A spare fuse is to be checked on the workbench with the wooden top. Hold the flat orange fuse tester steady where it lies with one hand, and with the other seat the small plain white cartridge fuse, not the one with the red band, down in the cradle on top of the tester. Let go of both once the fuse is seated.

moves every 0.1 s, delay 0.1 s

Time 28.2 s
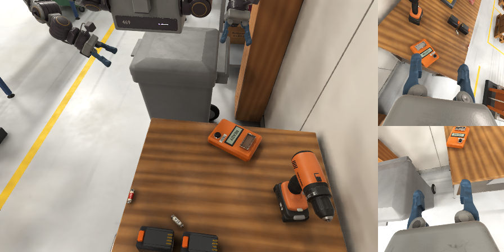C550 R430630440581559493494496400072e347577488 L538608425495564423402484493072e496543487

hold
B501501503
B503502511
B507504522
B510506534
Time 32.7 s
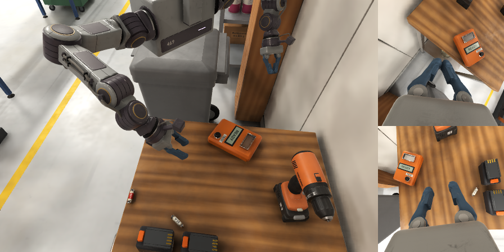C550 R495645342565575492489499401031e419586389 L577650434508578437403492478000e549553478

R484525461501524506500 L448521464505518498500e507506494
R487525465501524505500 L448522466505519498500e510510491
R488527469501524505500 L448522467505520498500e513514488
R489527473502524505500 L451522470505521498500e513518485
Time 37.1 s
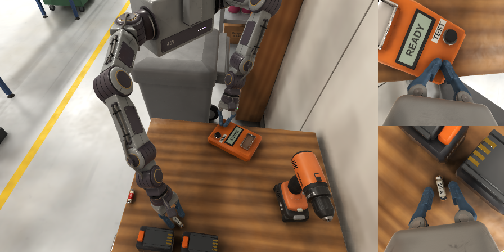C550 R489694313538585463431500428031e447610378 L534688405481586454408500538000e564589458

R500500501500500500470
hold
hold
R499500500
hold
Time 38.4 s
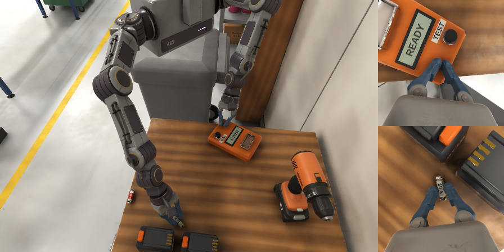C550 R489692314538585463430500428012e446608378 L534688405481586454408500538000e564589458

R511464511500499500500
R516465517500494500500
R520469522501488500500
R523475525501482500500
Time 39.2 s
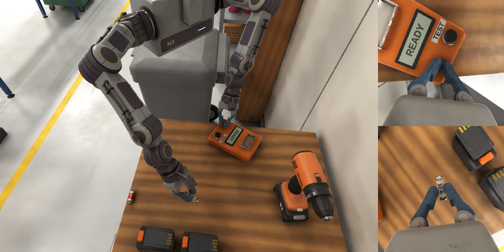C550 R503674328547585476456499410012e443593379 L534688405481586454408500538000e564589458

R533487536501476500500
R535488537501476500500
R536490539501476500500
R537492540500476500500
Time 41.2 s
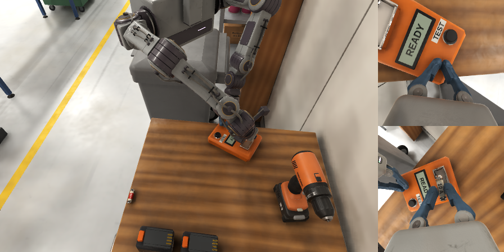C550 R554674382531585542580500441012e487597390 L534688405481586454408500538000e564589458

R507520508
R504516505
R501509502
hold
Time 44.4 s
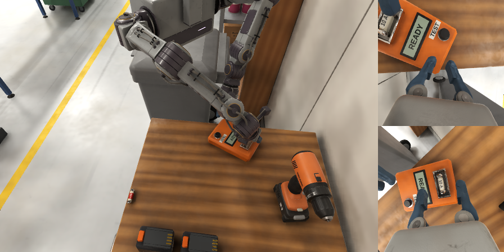C550 R554671381529585544583499445066e488597390 L533676410481586453407500538028e565576465

R493456469 L508455528501500500539
R495470477 L506469521
R497485488 L503484511
L500495504500501500500
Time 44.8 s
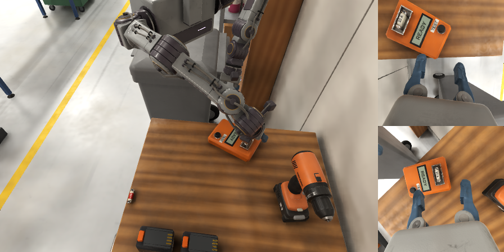C550 R552658372529585544583499445072e487594390 L535662419481587454407500538064e568566474

hold
L500500500
hold
hold
hold
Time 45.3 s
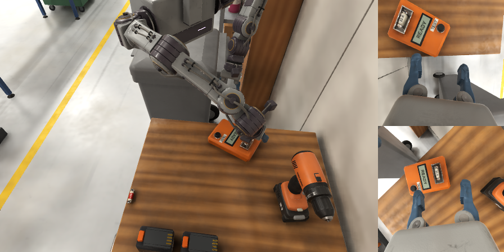C550 R552657371529585544584500445072e487594390 L535661419481586454408500538072e568565474

R501501500
hold
hold
hold
hold
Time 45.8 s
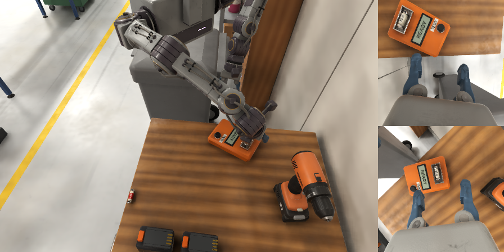C550 R552658371529585544584500445072e487595390 L535661419481587454408500538072e568565474

hold
hold
hold
hold
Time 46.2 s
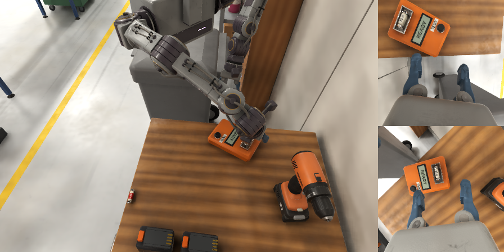C550 R552658371529585544584500445072e487595390 L535661419481587454408500538072e568565474

hold
hold
hold
hold
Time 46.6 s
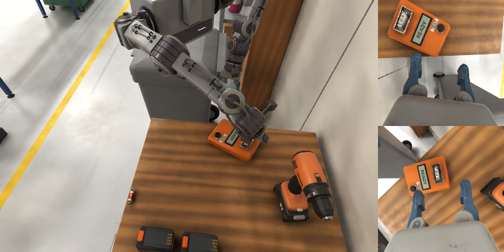C550 R552658371529585544584500445072e487595390 L535661419481587454408500538072e568565474

done
